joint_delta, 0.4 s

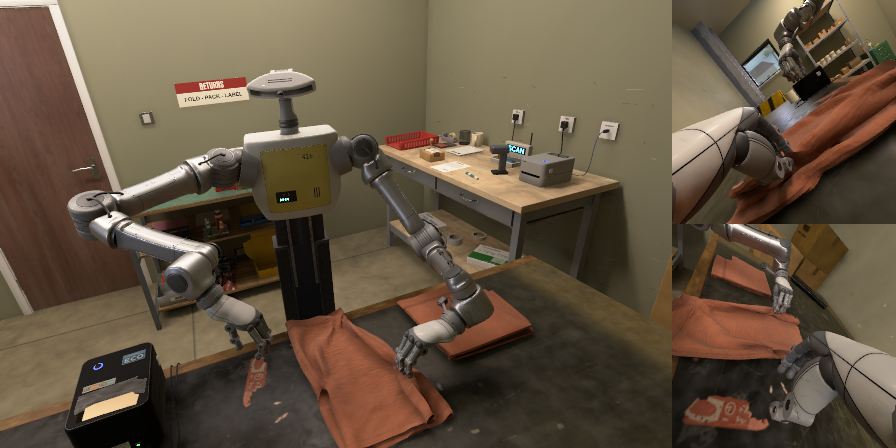R joints 63 70 -75 119 80 -38 -1, 592 -202 143, 1 0 -100, 45 89 1, 44, tips 14 20 134, 25 81 136, 7 81 135, -11 81 131. L joints 29 27 -10 81 91 -72 -65, 667 163 41, 11 -49 -87, -20 84 -50, 0, tips 18 -48 132, 25 -62 136, 6 -61 135, -11 -57 132. Torso joints 806. Base. Camera 1318 -104 768, -89 16 -42, 22 97 -8

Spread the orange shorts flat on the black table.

R469578512507553522442501t500500500i500499500m500500500r500500500 L546447458464474514500501t500491497i498511496m500503498r500500500 B496526533
